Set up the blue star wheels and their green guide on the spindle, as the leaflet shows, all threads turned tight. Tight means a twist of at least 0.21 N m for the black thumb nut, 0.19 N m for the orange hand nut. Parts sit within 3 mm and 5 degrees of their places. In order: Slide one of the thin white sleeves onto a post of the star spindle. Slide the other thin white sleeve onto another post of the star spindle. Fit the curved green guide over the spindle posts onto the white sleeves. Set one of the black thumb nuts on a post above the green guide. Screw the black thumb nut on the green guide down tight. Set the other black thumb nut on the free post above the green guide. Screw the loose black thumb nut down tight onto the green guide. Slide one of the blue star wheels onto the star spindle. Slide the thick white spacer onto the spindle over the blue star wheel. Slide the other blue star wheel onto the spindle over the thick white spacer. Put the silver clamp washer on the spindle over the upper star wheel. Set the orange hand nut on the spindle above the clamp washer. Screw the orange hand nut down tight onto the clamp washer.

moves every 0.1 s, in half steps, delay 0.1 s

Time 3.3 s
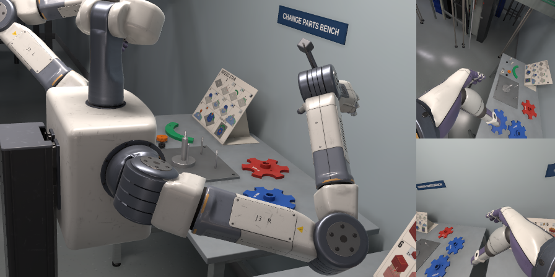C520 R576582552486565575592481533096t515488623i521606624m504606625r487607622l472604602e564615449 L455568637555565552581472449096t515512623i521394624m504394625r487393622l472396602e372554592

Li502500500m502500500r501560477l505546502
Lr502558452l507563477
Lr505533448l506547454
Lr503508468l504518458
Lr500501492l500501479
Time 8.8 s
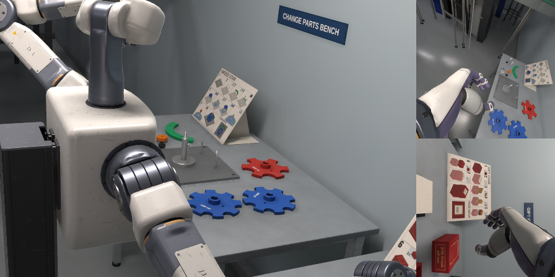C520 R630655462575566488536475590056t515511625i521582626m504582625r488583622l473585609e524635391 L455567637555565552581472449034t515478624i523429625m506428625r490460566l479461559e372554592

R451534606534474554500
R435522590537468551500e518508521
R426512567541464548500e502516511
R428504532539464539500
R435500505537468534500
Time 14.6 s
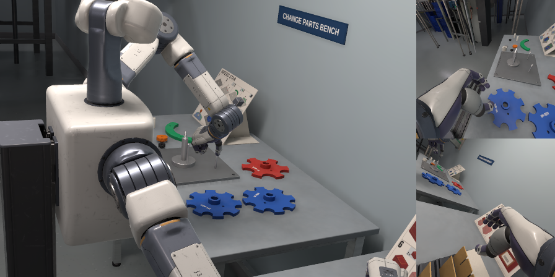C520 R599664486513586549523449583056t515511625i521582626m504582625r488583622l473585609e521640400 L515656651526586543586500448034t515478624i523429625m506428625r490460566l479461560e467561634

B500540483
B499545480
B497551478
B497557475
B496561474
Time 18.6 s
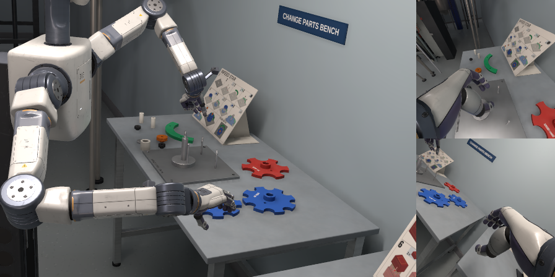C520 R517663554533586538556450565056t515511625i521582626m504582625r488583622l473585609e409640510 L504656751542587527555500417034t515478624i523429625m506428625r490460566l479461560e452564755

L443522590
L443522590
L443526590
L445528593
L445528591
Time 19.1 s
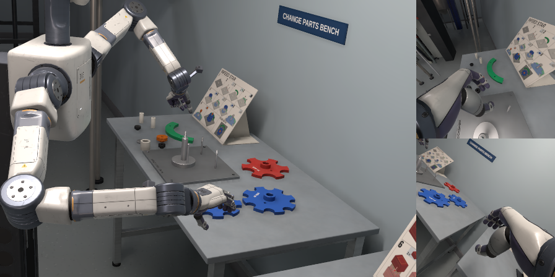C520 R517663554533586538556450565056t515511625i521582626m504582625r488583622l473585609e409640510 L489662775542587527555499417034t515478624i523429625m506428625r490460566l479461560e430570771

L446528589
L446528589e464476500
L445530591
L445530591
L445530591
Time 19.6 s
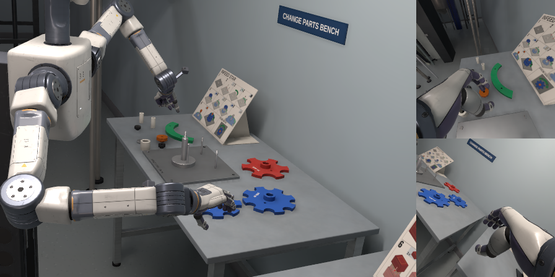C520 R517663554533586538556450565056t515511625i521582626m504582625r488583622l473585609e409639511 L475670799542587527555500416034t515478624i523429625m506428625r490460566l479461560e416569775

L445530591
L445532591
L448534590500498500500
L448534590
L450536591
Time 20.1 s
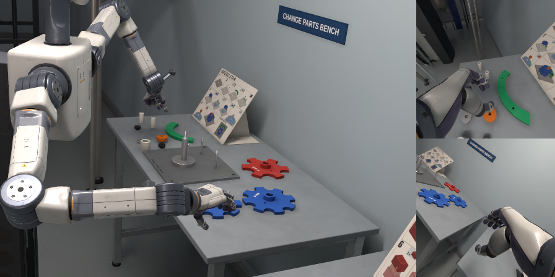C520 R516663554533586538556450565056t515511625i521582626m504582625r488583622l473585609e409639511 L461678823542587527556499417034t515478624i523429625m506428625r490460566l479461560e413568775

L450538589
L450538591
L453538587
L456542584
L463542576
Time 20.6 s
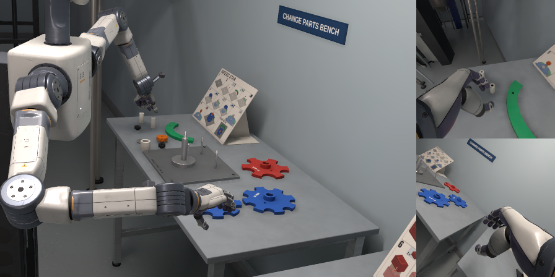C520 R517663554533586538556450565056t515511625i521582626m504582625r488583622l473585609e409639511 L449688846542587527555499417034t515478624i523429625m506428625r490460566l479461560e411578779

L476536557
L488526536
L496514518
L500506506
hold
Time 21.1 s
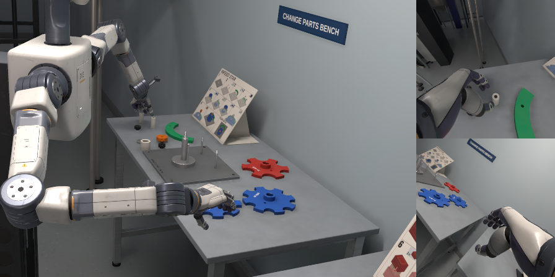C520 R517663554533586538556450565056t515511625i521582626m504582625r488583622l473585609e409639511 L444695857542587527556499417034t515478624i523429625m506428625r490460566l479461560e410590781

hold
hold
L509516503
L516530508
L519540513
L518536515502500501500
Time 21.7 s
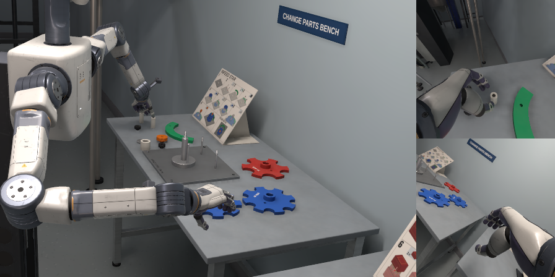C520 R517664554533586538556450565056t515511625i521582626m504582625r488583622l473585609e409639511 L446699858542587528556500417034t515478624i523429625m506428625r490460566l479461560e409595781

L516530510
L511522506
L505512504
hold
hold
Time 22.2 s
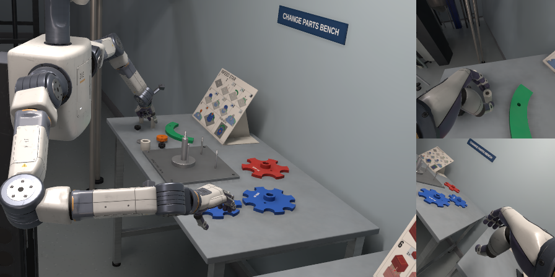C520 R517663554533586538556450565056t515511625i521582626m504582625r488583622l473585609e409639511 L449706860541587528556500417034t515478624i523429625m506428625r490460566l479461560e407606781

Lt500494500i500506500m500505500
Lt500488500i500512500m500511500
Lm500511500
Lt500497499i500502499m500501499r500500499
Lt501492497i499502498m500502498r500500498l500500499
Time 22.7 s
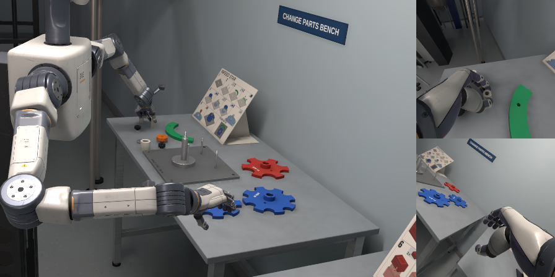C520 R517663554533586538556450565056t515511625i521582626m504582625r488583622l473585609e409639511 L449706861542586528556500417017t515469625i524439626m507437626r490460566l479461560e407606781

Lt501486495i499505498m499505498r500500497l500500497
Lt501485495i499507498m499507498r500500497
Lm500508497r500500497l501500497
Li499507498m500508497r500500497
Lr500500497l501499498
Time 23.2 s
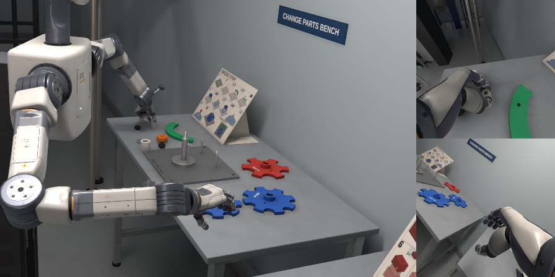C520 R517663554533586538556450565056t515511625i521582626m504582625r488583622l473585609e409639511 L449706860542586528556500417014t516466623i523439625m506436625r490460562l479461556e407606781

Lr500500497l500500498
L500498500
L500488500500502500500t500487496i499506498r500499497l500500498
L501478496500506500500
L510466484499516502500
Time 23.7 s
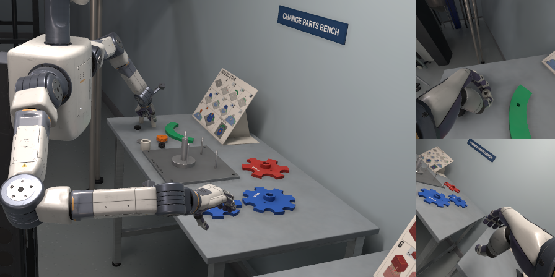C520 R517663554533586538556450565056t515511625i521582626m504582625r488583622l473585609e409639511 L449704860542586528555500416014t516466623i523439625m506437625r490460558l479460553e407605781

L521458469499524502500r500499498l500499499
L532454450499532502500
L542456434499538502500
L550460424499540502500r499498499l500499499
L553464421499538502500
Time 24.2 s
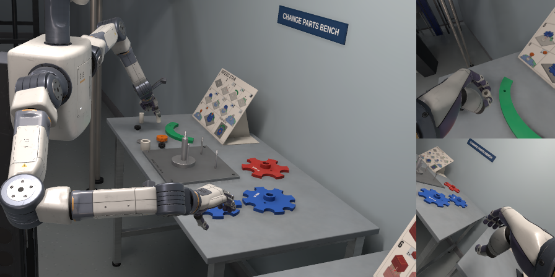C520 R517664554533586538556450565056t515511625i521582626m504582625r488583622l473585609e409639511 L458692846546587515528501404014t515466623i523439625m506437625r490458556l478459551e410585780

L548472428499534502500e472470497
L542478438499530502500e453490501
L542482438499528502500e451502502
L548480430499532502500e453502501
L557478416499538502500e464502500
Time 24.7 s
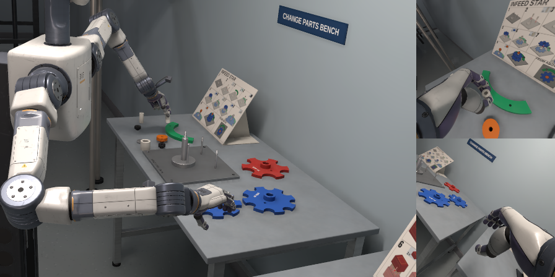C520 R516663554533586538556450565056t515511625i521582626m504582625r488583622l473585609e409640510 L469687829547588503503502400014t515466623i523439625m506437625r490457556l478459551e403581780

L563476410501540503500e477502500
L564478408501540503500e487502500
L564480408500540500500
L564482408500540500500
L564482408501540503500
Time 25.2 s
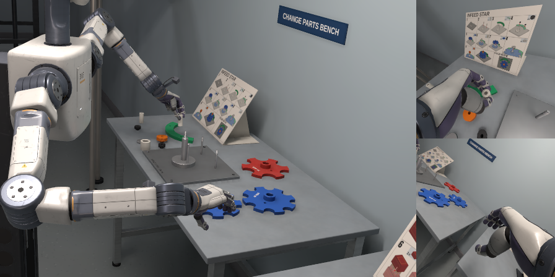C520 R517664554533586538556450565056t515511625i521582626m504582625r488583622l473585609e409640511 L485681805543589487468502405014t515466623i523439625m506437625r490457556l478459551e397582780

L564484406501540503500
L564486408502540501500
L564486408502540501500
L561488409502540501500t499487496m500508497
L561490409500540500500
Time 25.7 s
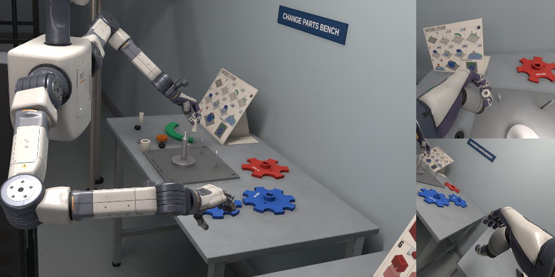C520 R517664554533586538556450565056t515511625i521582626m504582625r488583622l473585609e409639510 L501677780535590475436503423014t515466623i523439625m506437625r490457556l478459551e402585781

L560492411500540500500
L560494413502540501500
L558496418504540501500
L557500422502540501500
L550504428503540499500
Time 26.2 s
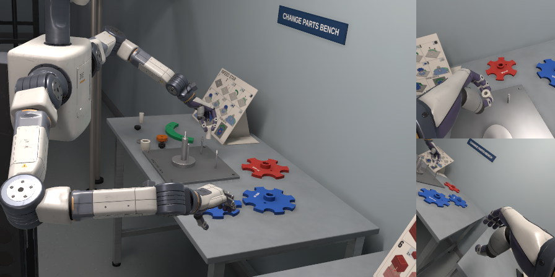C520 R517663554533586538556450565056t515511625i521582626m504582625r488583622l473585609e409639510 L516676757523591466413503451014t514467623i523440624m506437625r490457556l478459551e409599781

L542508438503536499500
L530512457503530499500
L517514476502522501500
L506514489502512501500
L501512498
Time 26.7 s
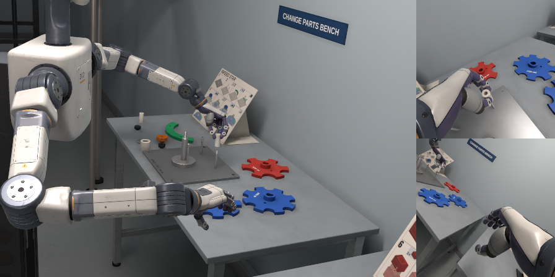C520 R517664554533586538556450565056t515511625i521582626m504582625r488583622l473585609e409639510 L524679745513592462403503475014t514467623i523440624m506437625r490457556l478459551e416615779

L499508502501500498500
hold
hold
hold
L500504500501500503500
L503508499503500503500
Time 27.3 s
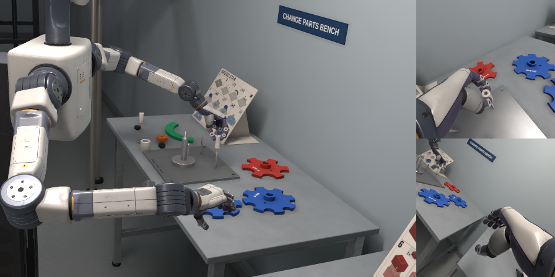C520 R517664554533586538556450565056t515511625i521582626m504582625r488583622l473585609e409640510 L524680745513592463403504476014t514467623i523440624m506437625r490457556l478459551e417617778

L503508499503500503500
L503508499503500503500
L503508499503500503500
L501508498t501487496i499504499m500509496
L500508500
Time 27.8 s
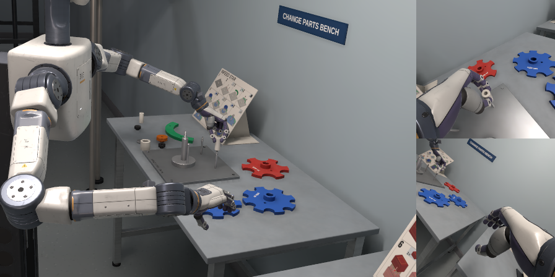C520 R517664554533586538556450565056t515511625i521582626m504582625r488583622l473585609e409640510 L525682745511593465403502476014t514467623i523440624m506437625r490457556l478459551e418619778

L500510500
L500514500
L500524500
L500538500
L500550500
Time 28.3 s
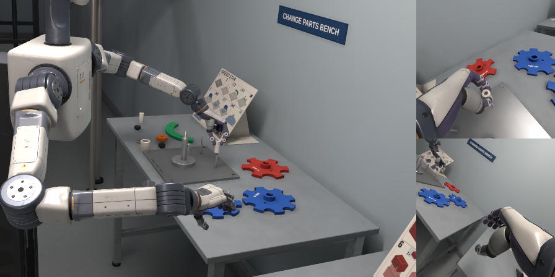C520 R517663554533586538556450565056t515511625i521582626m504582625r488583622l473585609e409640510 L525686745510593465403502476014t515467624i523439625m507437624r490457556l478459551e418621777

L500556500
L500556500
L500550500
L500542500
L500528500
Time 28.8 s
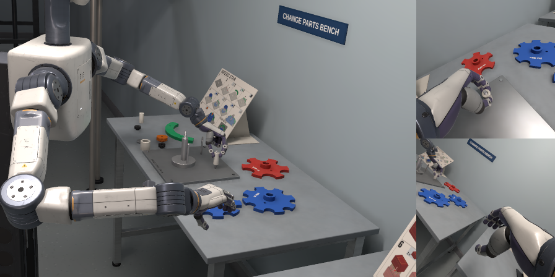C520 R517663554533586538556450565056t515511625i521582626m504582625r488583622l473585609e409640510 L525699745510593465403502476014t515467624i523439625m507437624r490457556l478459551e420628774

L500516500
L500506500
hold
L500504500
hold
Lt500490497i500503499m499506497
Lt500497499i500501499m500502499
Lt500501500i500499500m500499500
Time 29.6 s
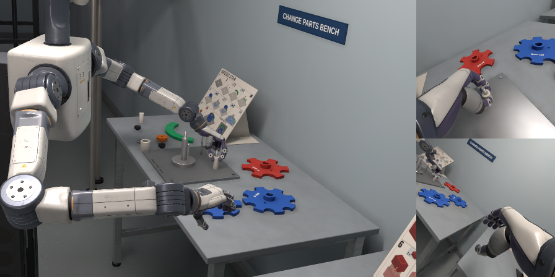C520 R516663554533586538556450565056t515511625i521582626m504582625r488583622l473585609e409640510 L525703745511593465403502476014t515467624i523439625m506437624r490457556l478459551e420630774

Lt500503500i500497500m501497500
Lt500504500i500496500m500496500
hold
Lt500503500i500497500m500499500r500501502l500501501
Lt500503501i500497501m500500501r501504503l501503503
Lm500500501r500501505l501502505
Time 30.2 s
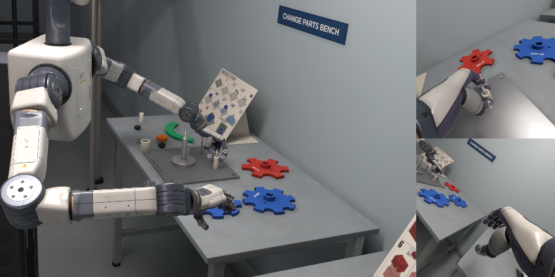C520 R517664554533586538556450565056t515511625i521582626m504582625r488583622l473585609e409640510 L525704745510593465403502476023t515472624i523435624m507432624r490457556l478459551e420630773

Lr500501504
Lt500501500i500499500m500499500r500499505
L500500500l500499503
Lr500500503
Lr500500502l500500502
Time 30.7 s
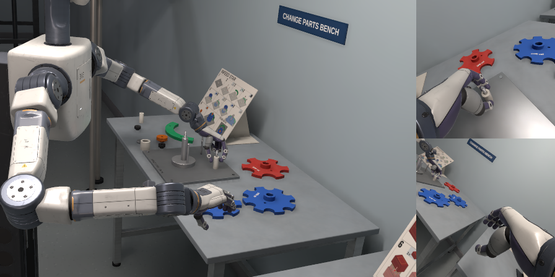C520 R517663554533586538556450565056t515511625i521582626m504582625r488583622l473585609e409640510 L525703745510593465403502476028t515474624i523432625m507432625r490459563l479461557e420630773

Ll500500501e491516495
Lr500501501e486538487
Lr500501501l501500501e481550481
L500500500e483552477
Le484554473
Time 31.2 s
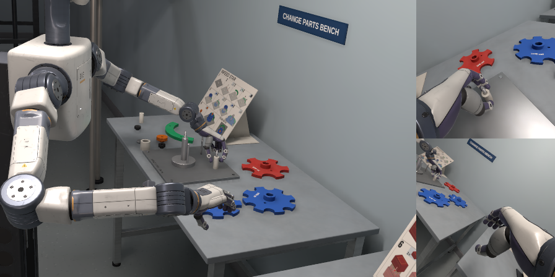C520 R517663554533586538556450565056t515511625i521582626m504582625r488583622l473585609e409639510 L525703745510593465403502476028t515475624i523432625m507431625r490460566l478460559e418637771

Le485556469
Le487560464
Le490562456
Le494562451
Le498562444
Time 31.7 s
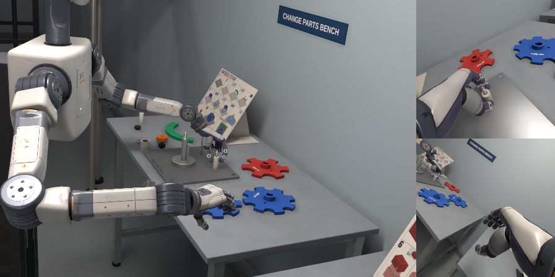C520 R517663554533586538556450565056t515511625i521582626m504582625r488583622l473585609e409639510 L525703745510593465403502476028t515475624i523432625m507431625r490460566l479460559e414651763

Le502560439
Le507556437
Le507538454
hold
hold
